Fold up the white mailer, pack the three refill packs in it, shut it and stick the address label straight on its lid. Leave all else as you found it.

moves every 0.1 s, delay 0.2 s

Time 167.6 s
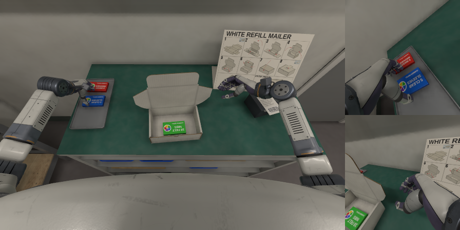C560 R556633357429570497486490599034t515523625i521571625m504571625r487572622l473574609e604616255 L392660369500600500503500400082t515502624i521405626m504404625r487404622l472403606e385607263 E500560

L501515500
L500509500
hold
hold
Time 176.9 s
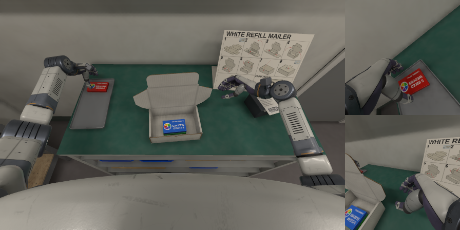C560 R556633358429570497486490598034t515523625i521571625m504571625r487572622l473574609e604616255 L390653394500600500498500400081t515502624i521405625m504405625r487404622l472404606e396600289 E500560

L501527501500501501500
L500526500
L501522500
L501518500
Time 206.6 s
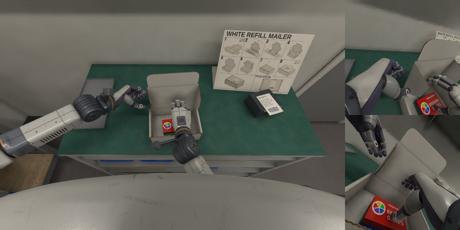C560 R503647335494582557493442581085t516489623i521590625m504587625r487586621l473585610e555632219 L467627346573568507504506400043t515482624i521424625m504424625r487424621l472422609e372590261 E500560

R522487475490492509500t500507501i500494500m500495500r500496500l499503498e564492509 L506444502511496514500t501491499i500504500m500502500
R527491477487491510500t500514500i500495500l499504498 L511447504511496513500t500498500i500502500
R533494481485491511500t500513500l499504498 L518453505511495514500t501488498i500506499m500503500e519506535
R538495486485491512500t500512500l499504498 L525460505510494515500t500502500i501500500m500501500e530512546
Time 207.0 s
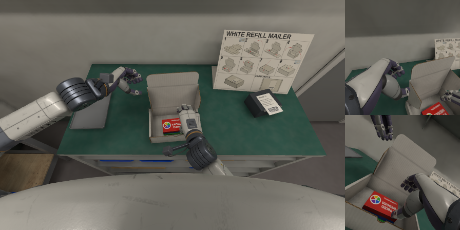C560 R509642326482586548491450586070t515497624i521582625m504581625r487581621l473582611e572630222 L467608347560577520506520402038t515478624i521426625m504425625r487426621l472424609e371588264 E500560

R543496494485493512500t500501500l499508498 L535472505508494515500e544517553
R546498500484495511500t500509500i500495500m500497500 L544484505507494515500t499506501e557518557
R542500507483498511500t500505500i500500501m501500500l499503499 L552494505505494516500e569515558
R533503514483500510500i500501500l500498500 L553500504504494516500e571509551
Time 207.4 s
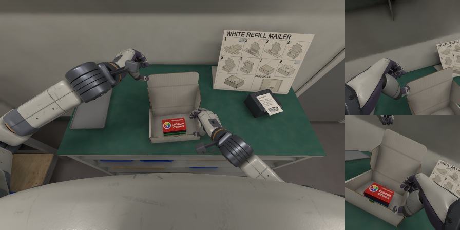C560 R524640320464589527488467594056t515508624i521579625m504579625r487580621l473586610e600620226 L477593349542584535508535407035t515478624i521427625m504427625r487426621l472424609e382592281 E500560

R520506522483504508500t500502500m500502500l500493500 L536502502502496511500e549503532
R510509527483507506500
R499511526485507504500
R493513523488506502500 L497500499
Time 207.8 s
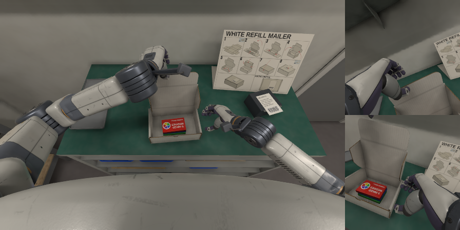C560 R535642327452587505495491599050t515514624i521579625m504580625r487580621l473582610e615608239 L493593350523588541508541409038t515480624i522427625m504427625r487426621l472424609e407596301 E500560

R490516514493504501500
R490517506497502500500
R493515500
R497512499
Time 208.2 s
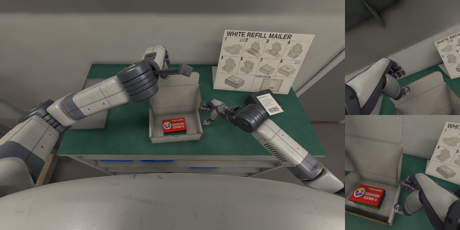C560 R532648333450587497501503600050t515514624i521579625m504580625r487580621l473582609e610613246 L494593350524588541508540409038t515480624i522427625m504427625r487426621l472424609e408596301 E500560

R499508499
hold
Rt497500500
hold
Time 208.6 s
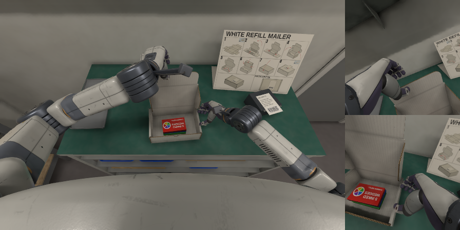C560 R532650334450587497500503600050t517514624i521579625m504580625r487580621l473582609e609614247 L493593351524588541508541409038t515480624i522427625m504427625r487426621l472424609e408596301 E500560

hold
R498507499t496501501 L499510502
L499520503
Rt495501501 L499526502
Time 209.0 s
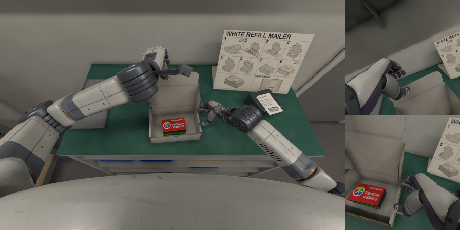C560 R532649334450587497500504600051t517514624i521579625m504580625r487580621l473582609e609614247 L493594351524588541508541409038t515480624i522427625m504427625r487426621l472424609e408596301 E500560

L499523501
Rt495501500 L499516501
hold
L500501501
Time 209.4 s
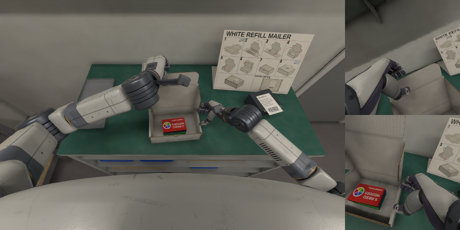C560 R532649334450586497500504600051t516514625i521579625m504580625r487580621l473582609e609614248 L493603351524588541508541409038t515480624i522427625m504427625r487426621l472424609e406600296 E500560

Rt495501499 Lt500495500i499504500m500504500r500504500l500505500
Rt494501499
Li500504500r500504500
Rt494502500 Lt500496500i500504500m500504500r500504500l500505500
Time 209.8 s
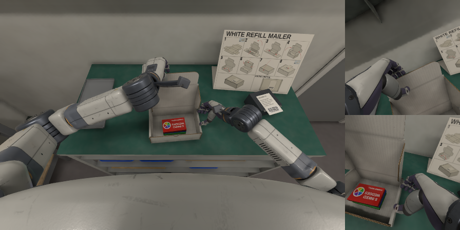C560 R532649334450586497500504600051t516514624i521579625m504580625r487580621l473582609e609614248 L493603351524588541508541409034t515478624i521429625m504429625r487428621l472427609e406600296 E500560

Lt500497500i500504500m500504500r500504500l500505500
Rt494502500 Lt500497500i500504500m500504500r500504500l500505500
Lt500496500i500504500m500504500r500504500l500506500
Lt500496500i500504500m500504500r500504500l500506500
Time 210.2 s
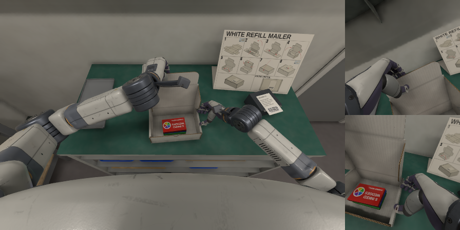C560 R532649334450586497500504600051t516514624i521579625m504580625r487580621l473582609e609614248 L493603351524588541508541409023t515473624i521434625m504434625r487433621l472433609e406600296 E500560

Lt500496500i500504500m500504500r500504500l500506500
Rt493502500 Lt500496500i500505500m500504500r500504500l500506500
Lt500496500i500505500m500504500r500504500l500506500
Lt500496500i500505500m500504500r500504500l500506500
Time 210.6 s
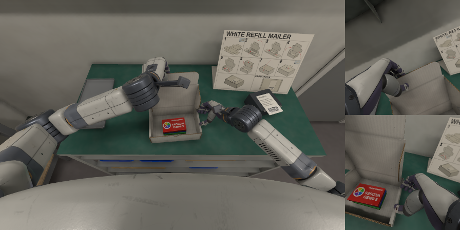C560 R532649334450586497500504600051t516514624i521579625m504580625r487580621l473582609e609614247 L493603351524588541508541409014t515468624i521439625m504439625r487438621l472441610e406600296 E500560

Lt500496500i500505500m500504500r500504500
Rt493502500 Lt500496500i500505500m500504500r500504500
Lt500496500i500505500m500504500r500505500
Lt500501500i500505500m500504500r500505500
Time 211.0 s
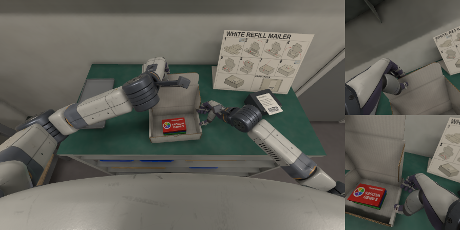C560 R532649334450586497501504600051t515514624i521579625m504580625r487580621l473582609e609614248 L493603351524588541508541409005t515464624i521444626m504443625r487442621l472446610e406600296 E500560

Li500501500m500504501r500505500
Lt500495499i500504499m500499500r500506500l501501499
Rt493502499 Lt501488497i499506497m500500499l501502499
Lt501481494i499507497m500501498
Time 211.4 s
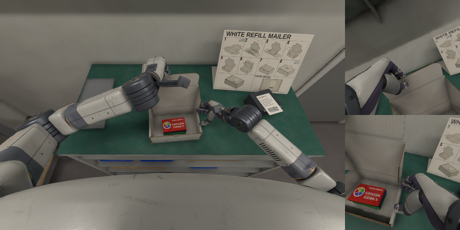C560 R532649334450586497501504600050t515514625i521579625m504580625r487580621l473582609e609614248 L493602351524588541508541409004t515466625i521447626m504448626r487449622l472447609e406600297 E500560

L500502501502500500500t502480493i499507496l499500500
L500504496508500500500i500506497l500499500
L501505490514500501500t502483494i500506497r501503499e494507489
L501507488517500502500t501485495r501504498l501501500
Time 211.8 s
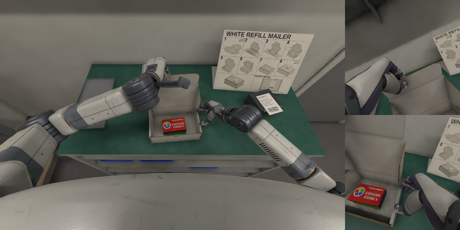C560 R532649334450586497501504600051t515514624i521579625m504580625r487580621l473582609e609614247 L493603350524586545508544411000t515463624i521448626m504448624r487450622l472447609e406601295 E500560

L501509490518500502500
L501513493517499501500
Rt493502500 L501517496517499501500t500487495i499510496m500502499
L500522499517500502500e495510484
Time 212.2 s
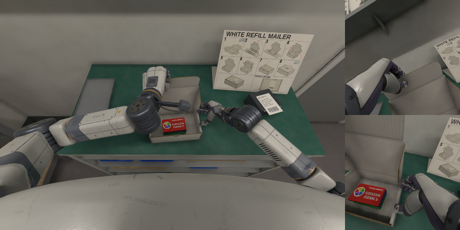C560 R532649334450586497501504600050t515515624i521579625m504580625r487580621l473582609e609614248 L494604347522575562506563422000t516461624i521446626m504447624r487450622l473446609e404604292 E500560

L500527501517500502500e496509485
L500530504517499501500t500488496m500502499r501504498l500502499e498510486
Rt493500500 L500532505516499501500e501511487
L500531507516500501500e504509491
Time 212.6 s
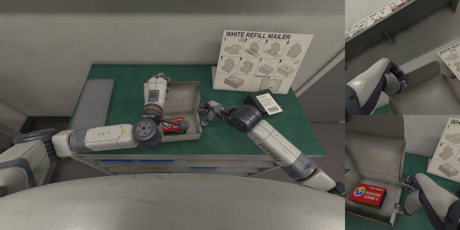C560 R532649335450586497501504600049t515516624i521579625m504580625r487580621l473582609e609614248 L494608346521557579505580441000t516459623i521446626m504446625r487447623l473446610e402608286 E500560

L500528508515500501500i499508497l499500500
L500520506510500501500t502486495i499506498m500502499
L500512504
hold
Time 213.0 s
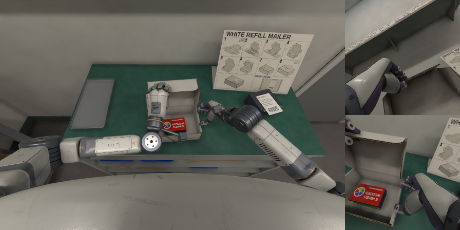C560 R532649334450586497501504600050t515515625i521579625m504580625r487580621l473582609e609614248 L494617348519537591503593462000t515461624i521447626m504445625r486445624l472447609e403611282 E500560

Rt493500500
hold
L500504499495500499500t501492498i500503499m500502500r501504499
L501500494491500498500t500501500i500501500m500501500r500501500
Rt494500499 L501496490488500498500t500502500i500498500m500498500r500498500l500498500
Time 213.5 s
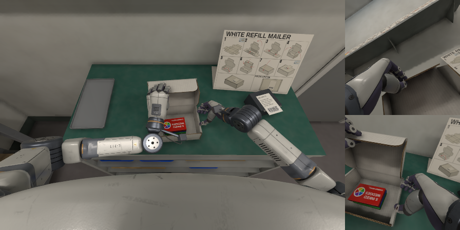C560 R532649334450586497501504600050t515515625i521579625m504580625r487580621l473582609e609614248 L494617348519536591503593463001t515461624i521447626m504445625r486445624l472447609e403611282 E500560

L501493489486501498500t500504500i500496500m500496500r500496500l500495500
L501490491486501498500t500509499i500487499m500488500r500490499l499487500
L501488493486500498500t500522500i500473499m500481500r501474497l499480501
L501486495486499499500i499473497m500477499r501477497l500479500e502497507
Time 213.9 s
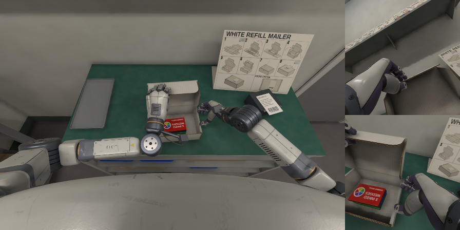C560 R532649334450586497501504600051t515514624i521579625m504580625r487580621l473582609e609614248 L494615343520549585504586449007t515465624i521443626m504441625r486441624l472443609e402611280 E500560

L501485495486499499500i500484499m500487500r502488498l501487500e504496510
L502484495485499500500i500497500m500495500r501497499l501491499
Rt494501500 L504485493484498501500i501503501r500501500
L505485494482498501500m500501500r499501500
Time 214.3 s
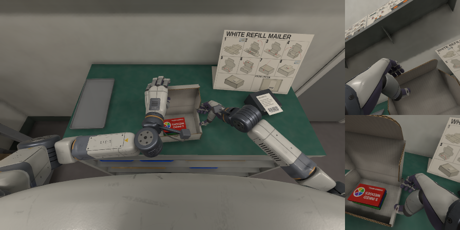C560 R532649334450586497501504600051t515514624i521579625m504580625r487580621l473582609e609614247 L494610340521563575506576435051t515484625i520417624m504420625r487418621l472422609e403610282 E500560

L506485498481498502500
Rt494501500 L505485505482500502500i500501500
L504485512482502501500e517489523
L503485519481503500500e513485524
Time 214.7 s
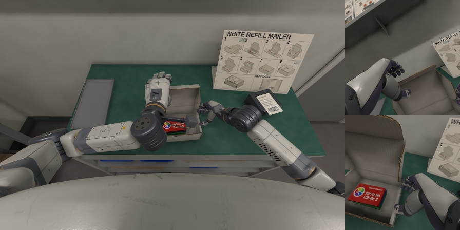C560 R532649334450586497501504600051t515514624i521579625m504580625r487580621l473582609e609614248 L496605337518579559507558419051t515486624i521420625m504420625r487420621l472418609e410611288 E500560

L502487523481502499500e514485522
L503490525482502499500e514487519
Rt494502500 L503495526483501499500e514488517
L502501527485500499500
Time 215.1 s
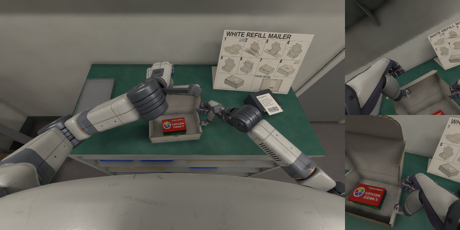C560 R532649334450586497501504600051t515514624i521579625m504580625r487580621l473582609e609614247 L497599342519592535504535407051t515486624i521420625m504420625r487420621l472418609e417606297 E500560

L499509527487500499500
L498511522491500499500
L499507512
L500502504
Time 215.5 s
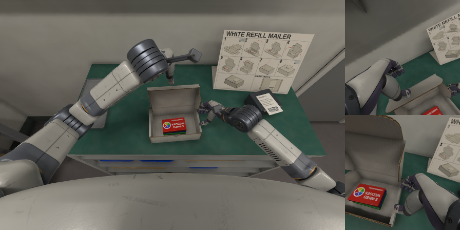C560 R532649334450586497501504600051t515514624i521579625m504580625r487580621l473582609e609614247 L498600353521597513503512401051t515486624i521420625m504420625r487420621l472418609e422602302 E500560

hold
hold
L501509491501500501500
L502516479502500501500
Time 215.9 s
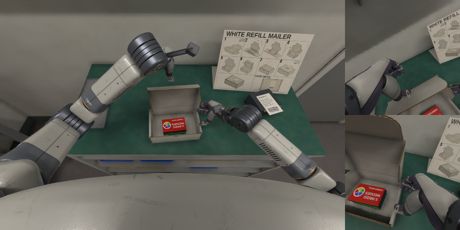C560 R532649334450586497501504600050t515514624i521579625m504580625r487580621l473582609e609614248 L498601354521597511504511401051t515486624i521420625m504420625r487420621l472418609e422602302 E500560

L503518470503500501500
L503513469505500500500
Rt494502500 L503513469507500500500
L503514468508500500500e492511484
